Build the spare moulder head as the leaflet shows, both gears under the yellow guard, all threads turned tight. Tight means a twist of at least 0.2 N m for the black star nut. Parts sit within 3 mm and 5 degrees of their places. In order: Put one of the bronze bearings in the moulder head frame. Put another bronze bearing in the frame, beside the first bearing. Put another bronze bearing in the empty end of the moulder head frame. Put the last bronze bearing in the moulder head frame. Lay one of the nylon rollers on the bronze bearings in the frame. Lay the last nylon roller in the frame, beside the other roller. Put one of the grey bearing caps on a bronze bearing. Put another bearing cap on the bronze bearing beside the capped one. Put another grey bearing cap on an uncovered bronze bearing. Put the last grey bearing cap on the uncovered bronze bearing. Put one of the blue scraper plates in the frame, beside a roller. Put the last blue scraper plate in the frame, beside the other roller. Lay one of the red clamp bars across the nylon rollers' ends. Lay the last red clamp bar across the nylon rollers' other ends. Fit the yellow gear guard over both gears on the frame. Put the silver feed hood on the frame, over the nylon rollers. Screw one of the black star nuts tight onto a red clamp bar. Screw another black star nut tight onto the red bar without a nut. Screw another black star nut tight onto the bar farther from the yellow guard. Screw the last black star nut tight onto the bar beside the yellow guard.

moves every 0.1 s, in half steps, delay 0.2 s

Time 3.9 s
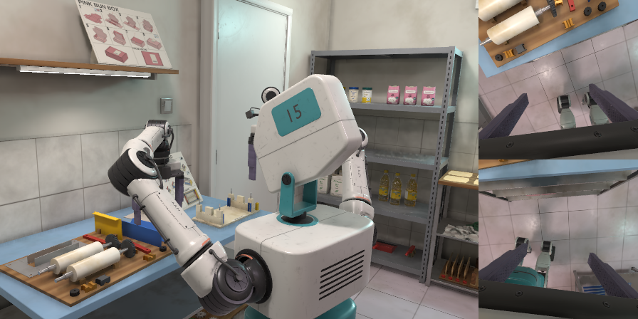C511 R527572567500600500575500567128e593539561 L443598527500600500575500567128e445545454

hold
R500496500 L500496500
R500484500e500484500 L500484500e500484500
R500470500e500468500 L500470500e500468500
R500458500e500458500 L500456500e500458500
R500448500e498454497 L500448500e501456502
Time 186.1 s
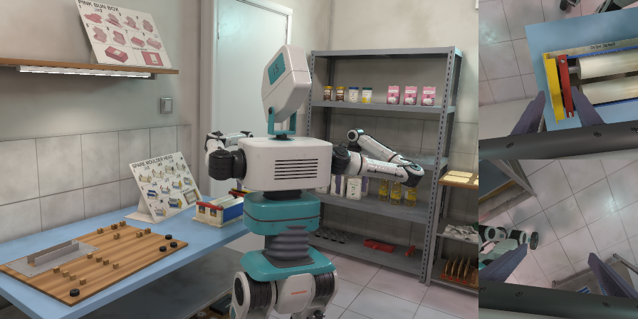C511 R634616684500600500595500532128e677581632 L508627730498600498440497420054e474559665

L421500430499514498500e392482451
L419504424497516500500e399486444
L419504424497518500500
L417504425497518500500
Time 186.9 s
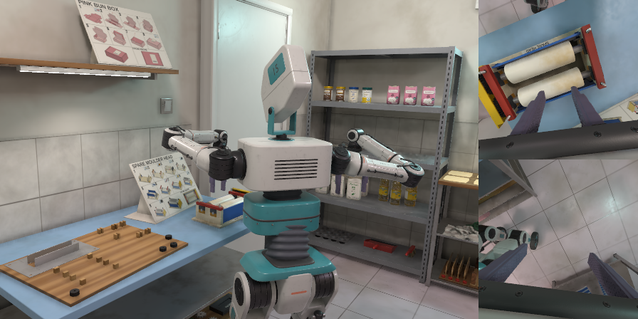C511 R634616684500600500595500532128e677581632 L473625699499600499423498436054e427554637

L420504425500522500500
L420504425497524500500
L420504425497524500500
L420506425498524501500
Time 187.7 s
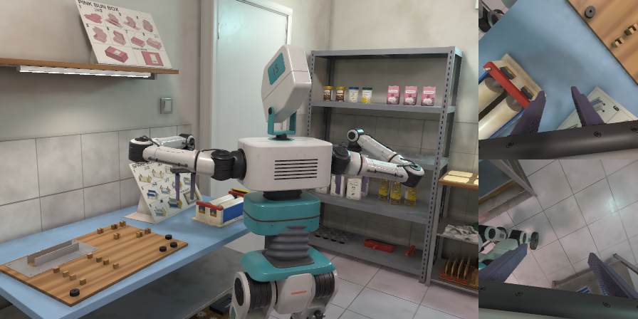C511 R634616684500600500595500532128e677581632 L440627668499600499407498464054e410560600

L420510425498526501500
L420510425500526500500
L420512425500524500500
L420512425498524501500
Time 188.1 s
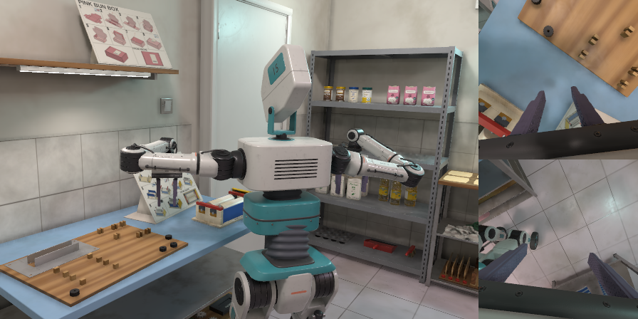C511 R634616684500600500595500532128e677581632 L423629652499600499402499482054e410564579

L420510425498526501500
L420510425500526500500
L422512424500524500500e526520445
L420512425498522501500e522518456
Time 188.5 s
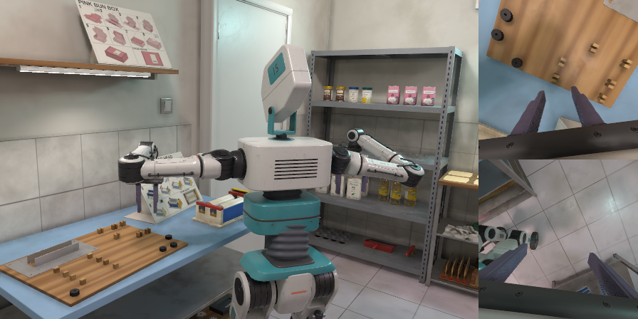C511 R634616684500600500595500532128e677581632 L405631636499600499400499501054e414569562

L421510427498522501500e519512465
L422510424498522501500e518510468
L422510424500522500500
L422510424500520500500
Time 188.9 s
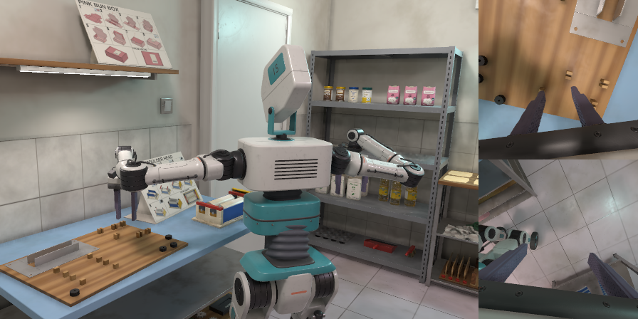C511 R634616684500600500595500532128e677581632 L388634619500600500402500518054e419572551

L422510424500520503500
L422512424500518503500
L422512424498518501500e498500504
L420510425498518501500e493500513
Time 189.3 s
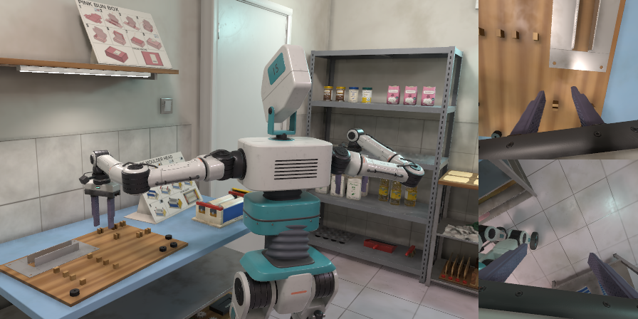C511 R634616684500600500595500532128e677581632 L369636600500600500406500534054e421573547

L421510427498516501500e487498523
L423510426501514502500e480492530
L425510429501514502500e477490543
L437508440500512503500
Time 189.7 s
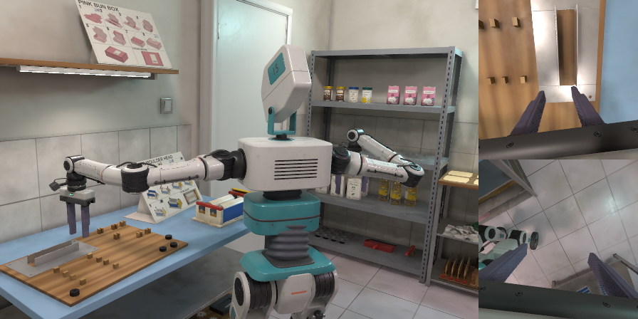C511 R634616684500600500595500532128e677581632 L354638586501600500410501544054e420573550

L450506458497508502500
L473504478497504502500
L489500496
hold
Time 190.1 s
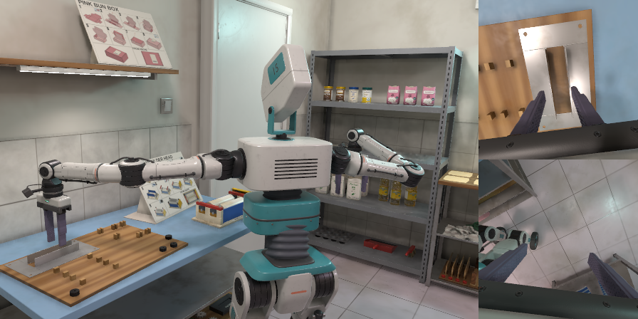C511 R634616684500600500595500532128e677581632 L340640572501600500414501551054e414570561

hold
hold
hold
L500514500
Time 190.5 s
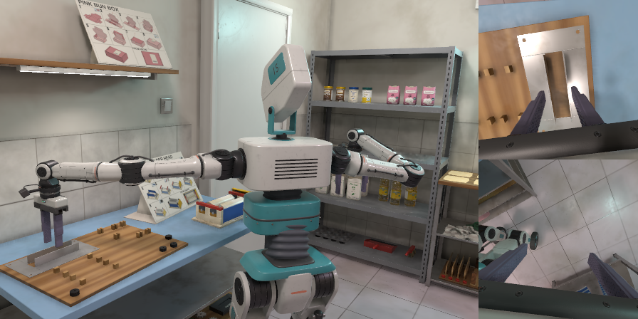C511 R634616684500600500595500532128e677581632 L340640571500600500414500552054e414570561

L500528503
L500538503
L500540503
L500526500
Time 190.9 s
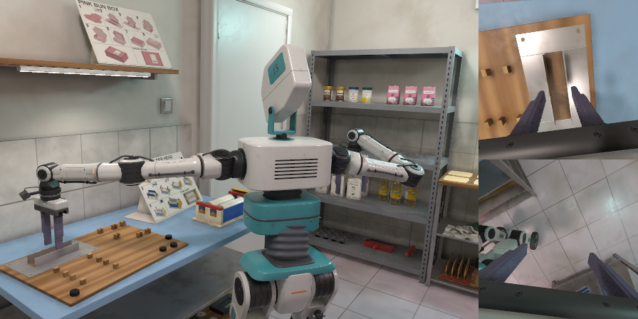C511 R634616684500600500595500532128e677581632 L340643572500600500414500552054e414570562

hold
hold
hold
L500500500500500500460
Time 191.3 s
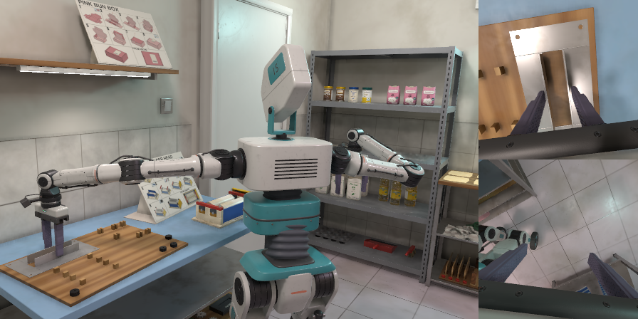C511 R634616684500600500595500532128e677581632 L339649572500600500414500552054e413570563

L500500500500500500460
L500500500500500500460
L500500500500500500460
L501496502500500500490
L508474507502500499490
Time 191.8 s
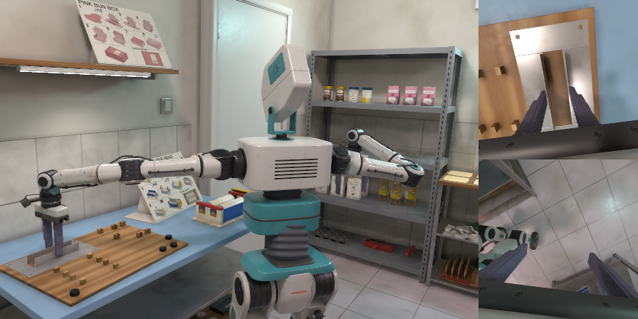C511 R634616684500600500595500532128e677581632 L340649572500600500414500552045e413570563

L518450517502500499490
L537446532
L556454547
L573466560e530516444
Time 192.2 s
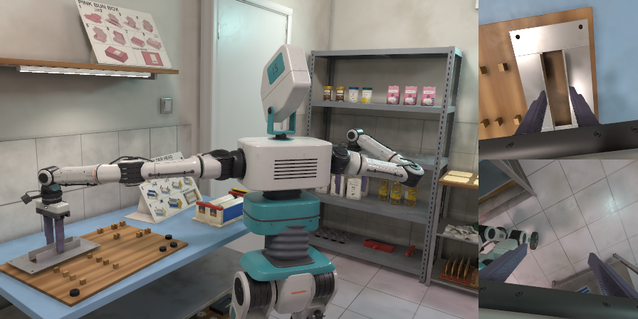C511 R633616684500600500595500532128e677581632 L341644573501600500414501552046e415570560

L582476568500502500500e529520455
L588480572
L590482575
L592482571502502496500
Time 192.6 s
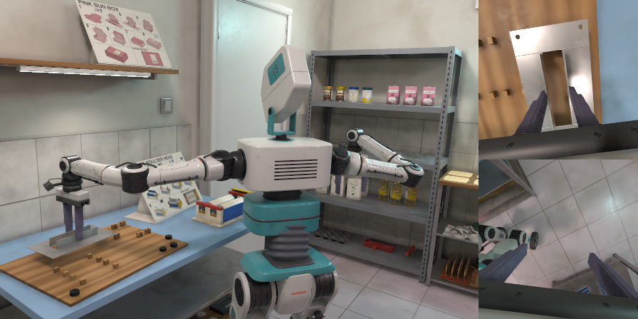C511 R633616684500600500595500532128e677581633 L356637585499600499414500552046e421573548

L590480572e505508494
L590482572
L590482572502502499500
L592480571
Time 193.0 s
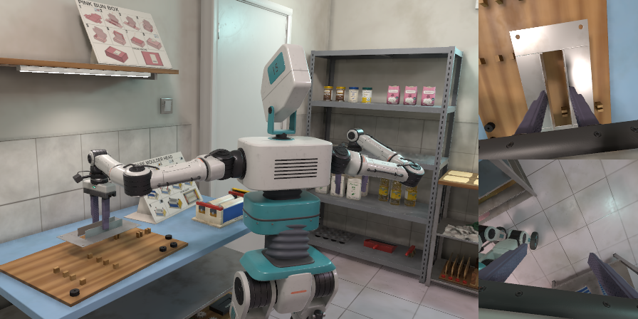C511 R633616684500600500595500532128e677581632 L377633602499600499415500552046e423574544

L592482571500504497500
L592482573e479496531
L590482575e475494539
L588480576e470488553
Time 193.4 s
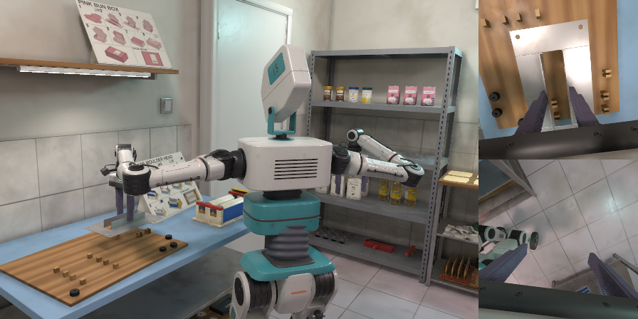C511 R634616684500600500595500532128e677581632 L394630615499600500415499553046e422573546

L588480576500502497500
L587480577500504497500
L582482578
L581482579502502499500
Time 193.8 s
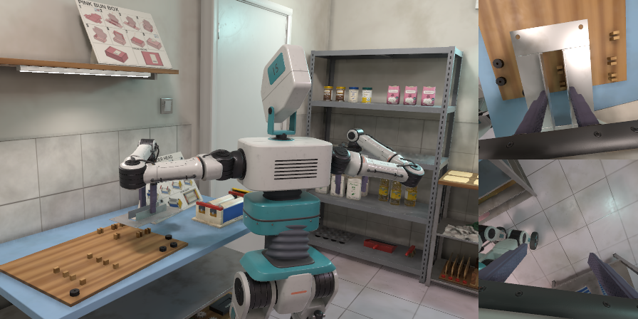C511 R633616684500600500595500532128e677581632 L412627631499600500416500554046e416570557

L580480582502502499500
L577482584
L576486586502504499500e496468609
L572492588e505468612
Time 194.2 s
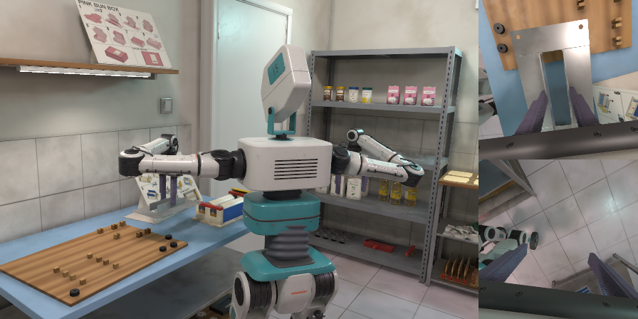C511 R633616684500600500595500532128e677581633 L432623651500600500417500555046e409563583

L570494588e514472610
L570496588
L569494590502502499500
L568494592
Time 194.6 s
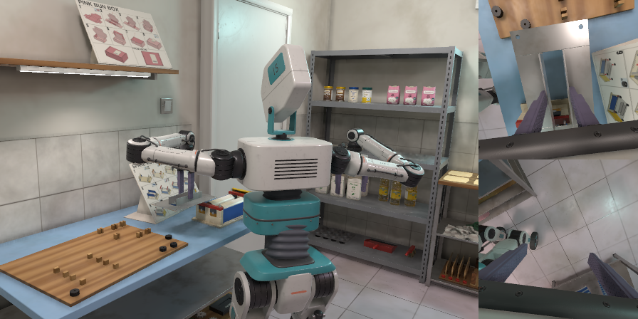C511 R634616684500600500595500532128e677581633 L448622670500600499417500556046e412557608

L567496590501502502500
L567496590501502502500
L567496590e561490589
L565494591502502499500e567494585
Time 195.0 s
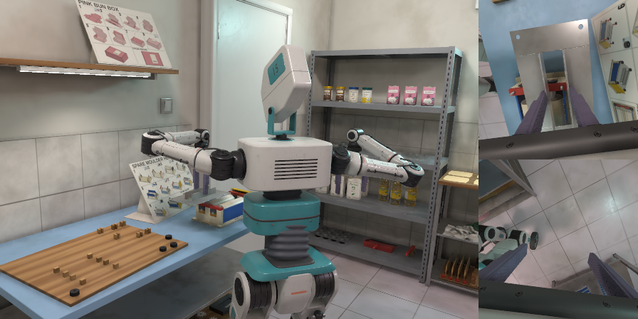C511 R633616684500600500595500532128e677581633 L463622689499600499418500557046e422555631

L562496588e570496575
L553500573503502500500e563498560
L539502554
L519500528
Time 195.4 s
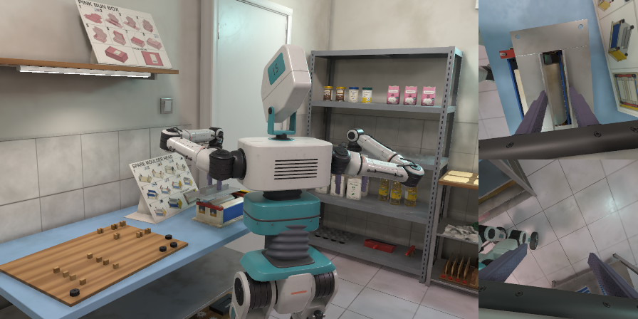C511 R634616684500600500595500532128e677581633 L477622708500600499419501558046e437555647

hold
hold
L497494500
L500494497
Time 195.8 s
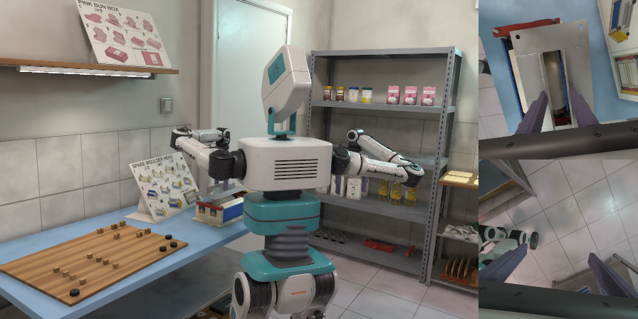C511 R634616684500600500595500532128e677581633 L481623714500600500419500559046e441555650

L513496477
L527496457
L533496447
L529500450
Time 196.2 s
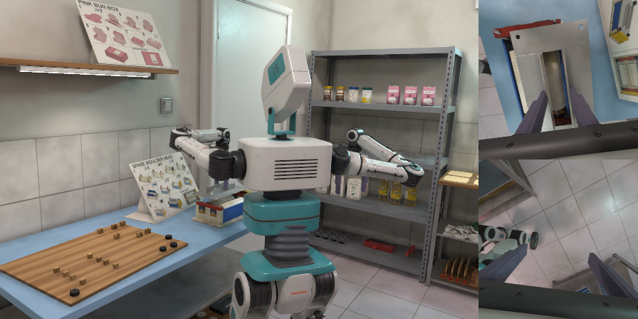C511 R634616685500600500595500532128e677581633 L482623712500600500419500559046e440555649

L520514467499500498500
L507526487
L500528497
L502522499
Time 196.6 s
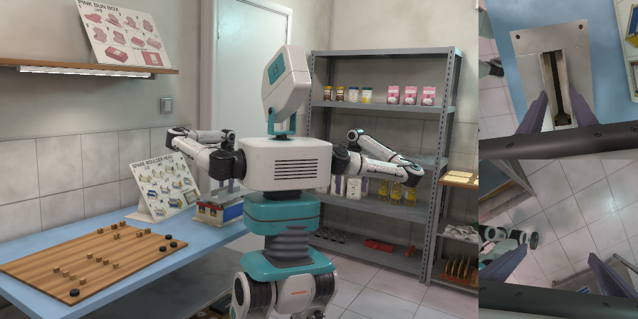C511 R634616684500600500595500532128e677581633 L488625702500600500419500559046e436556647

L500510497
hold
hold
L500504500500500500510
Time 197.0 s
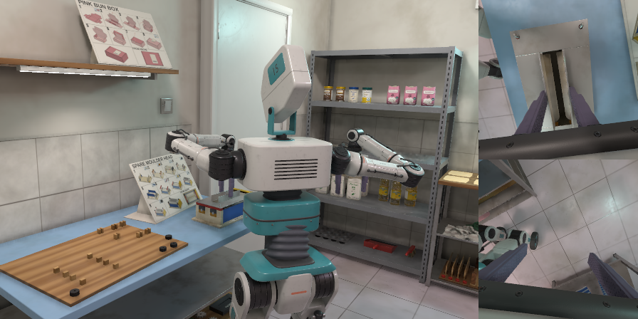C511 R634616684500600500595500532128e677581633 L488629702500600500419500559046e436557647

hold
hold
hold
hold
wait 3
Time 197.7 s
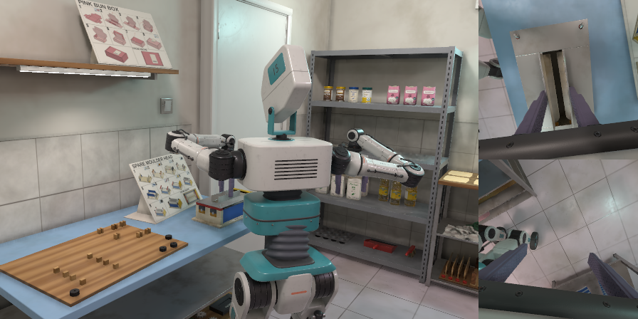C511 R634616684500600500595500532128e677581633 L488629702500600500419500559046e436557647

L500496500
L500478500
L497456500
L486442491500496500500
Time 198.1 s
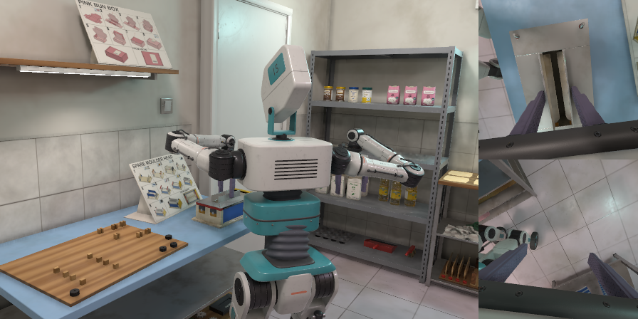C511 R634616684500600500595500532128e677581633 L488630702500600500419500559056e436557647

L473440478500490500500
L456460463500484500500
L444486450500478500500
L433512438500474500500e442502431
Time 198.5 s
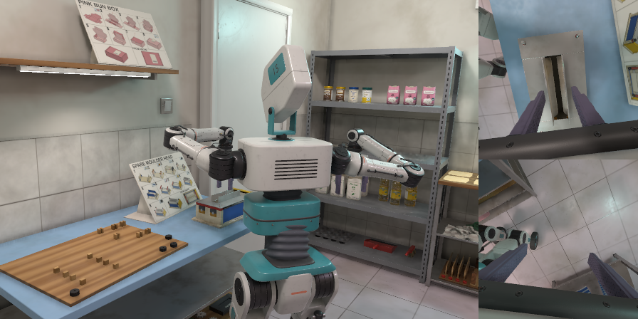C511 R634616684500600500595500532128e677581633 L485618700500600500417500556056e434552644

L428526426498472501500e441506419
L431534419497470500500
L434534417499468498500
L436534416500470500500
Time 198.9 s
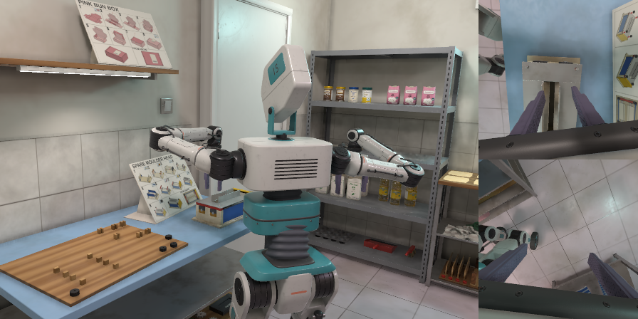C511 R634616684500600500595500532128e677581632 L471619686500600501408500540056e422552629

L438536412498470501500
L441536409498468501500
L442534411498468501500
L443534410497468500500
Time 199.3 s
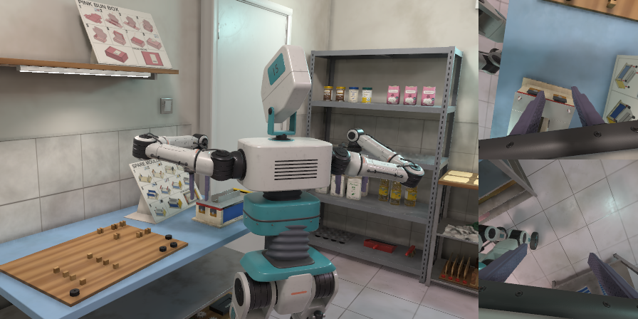C511 R634616684500600500595500532128e677581633 L457627668500600501401500517056e412558607

L447536407497466500500
L450536405498464501500
L453534405498464501500
L455534406498462501500
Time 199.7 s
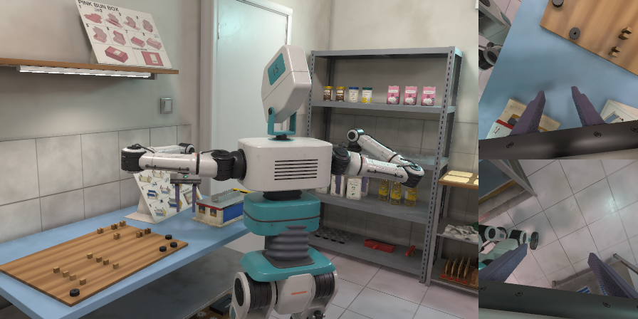C511 R634616684500600500595500532128e677581633 L445635648500600501400501492056e409565581

L459534408498460501500
L469528420498464501500
L481520439500472500500e544516429
L490510467500484500500
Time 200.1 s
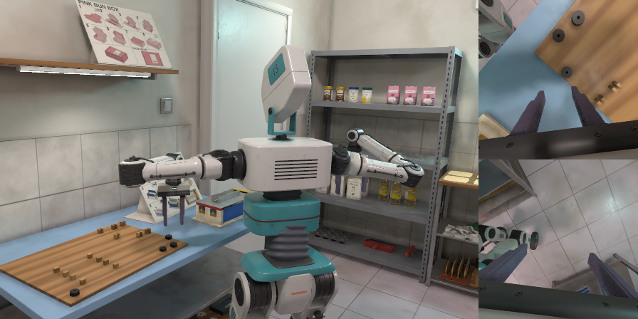C511 R634616684500600500595500532128e677581633 L435642628500600501407500464056e417570555

L497504490
hold
hold
L501508502497490500500
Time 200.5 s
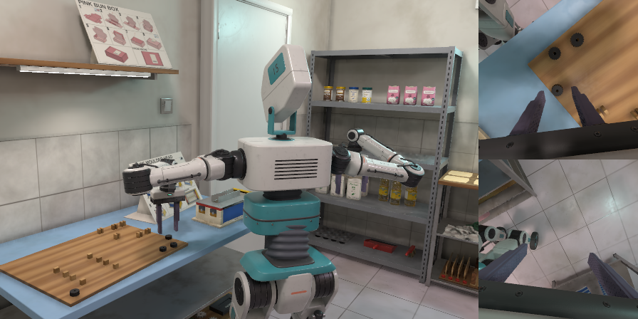C511 R634616684500600500595500532128e677581632 L433645619500600501412500452056e423573544

L501518502499482498500
L501524502500482500500
L503522500500484500500
L503512500
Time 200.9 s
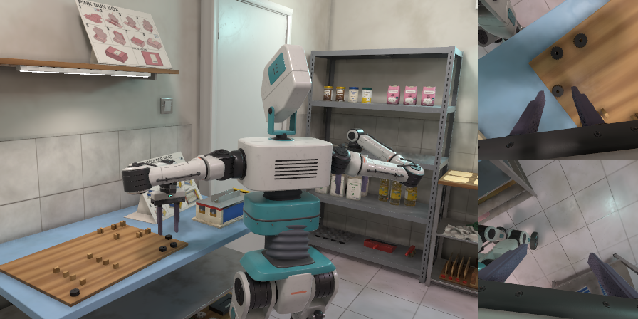C511 R634616684500600500595500532128e677581632 L433647619500600500416500446056e422572546

L500504500
hold
hold
L500500500501500502460
L500500500501500502460
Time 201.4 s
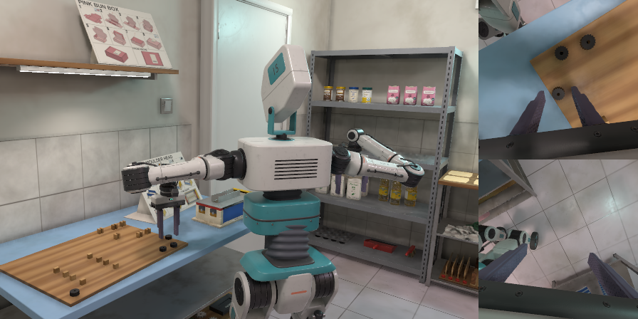C511 R634616684500600500595500532128e677581632 L433650619500600500420500440056e422572546

L500500500500500500460
hold
L500500500500500500460
L500500500500500500472
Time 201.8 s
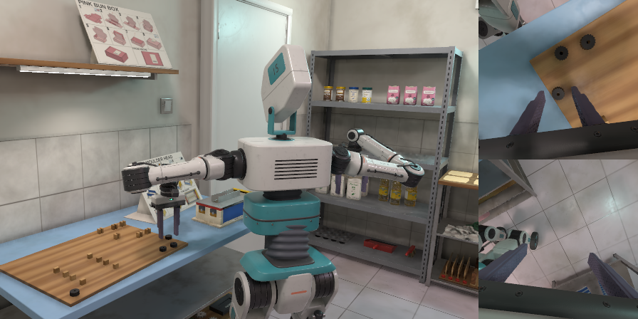C511 R634616684500600500595500532128e677581632 L433650619500600500420500440050e422572546

L501496502
L502472509500494500500
L506450521500488500500
L518448544500476500500
